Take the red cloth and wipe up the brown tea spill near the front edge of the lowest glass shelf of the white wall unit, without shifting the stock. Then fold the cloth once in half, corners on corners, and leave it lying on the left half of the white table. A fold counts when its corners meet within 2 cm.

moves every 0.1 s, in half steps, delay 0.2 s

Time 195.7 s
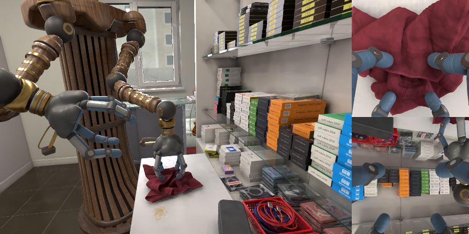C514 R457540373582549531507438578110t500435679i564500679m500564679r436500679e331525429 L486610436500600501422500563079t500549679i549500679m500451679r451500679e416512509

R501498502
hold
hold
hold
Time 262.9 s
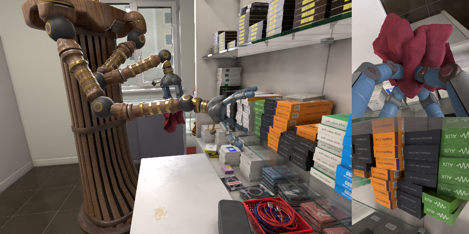C514 R572547432589514457540430559196t500363659i638500662m500638662r362500661e405540476 L495548532519598491450518585016t500518679i522499680m501483680r481503679e384511520

R520500501
R522502501
R522502501
R520500503
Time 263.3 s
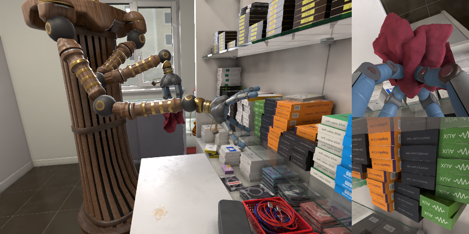C514 R575548432589514457540430559196t500363659i638501662m500638662r362500661e408539476 L495548532519598491450518585016t500518679i522499680m501483680r481503679e384511520

R520498503i502498499
R520498501
R518498502
R516498503i502497498
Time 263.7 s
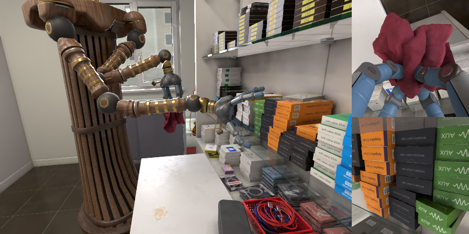C514 R580548432589514457540430559196t500363659i637501662m500638662r362500661e413536475 L495548532519598491450518585016t500518679i522499680m501483680r481503679e384511520

R510500499497500499500i503497498
R504500494
R500500494
R498500494i503497498
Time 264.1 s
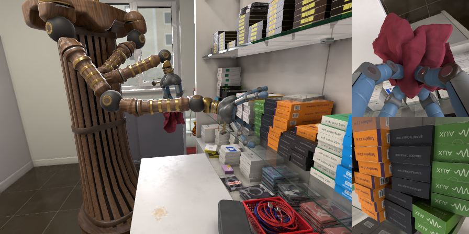C514 R583548431589514457539429559196t500363659i637501662m500638662r362500661e417533475 L495548532519598491450518585016t500518679i522499680m501483680r481503679e384511520

hold
L499498503
hold
Ri501496499
